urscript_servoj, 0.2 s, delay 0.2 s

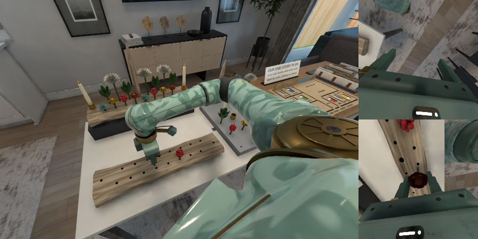R joints 75 45 -89 117 104 -103 35, 388 -175 128, 0 0 -100, -94 34 0, 43. L joints 137 90 -118 122 143 -128 79, 326 424 309, 0 0 -100, 0 100 0, 110. Torso joints 399. Base. Head -43 44. Camera 106 -55 607, 52 -49 -70, -68 -73 0
servoj([1.3141, 0.7845, -1.5483, 2.0453, 1.8218, -1.7955, 0.6109]) # right
rq_move(156) # right
servoj([2.3844, 1.5724, -2.0583, 2.1376, 2.5045, -2.2308, 1.3769]) # left
rq_move(0) # left
set_torso([0.399])
set_base([0.000, 0.000, 0.0000])
set_head([-0.7533, 0.7731])

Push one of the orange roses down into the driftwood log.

servoj([1.2454, 0.7916, -1.5560, 2.0225, 1.7330, -1.7443, 0.5680]) # right
rq_move(165) # right
set_base([0.000, 0.000, -0.0001])
set_head([-0.7520, 0.7733])
